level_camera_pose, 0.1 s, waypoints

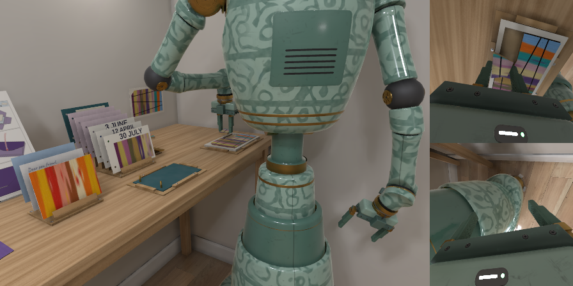R 473 571 857, -32 87 38, 91 39 -14, 110. L 40 289 1200, 2 100 9, 84 4 -54, 39. Base. Camera 1139, -1 28 96, 100 2 0
R618643464468587538591539486110 L510572550502600509584504446039 B500500500

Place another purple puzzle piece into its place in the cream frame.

L512573550500600501580501440033
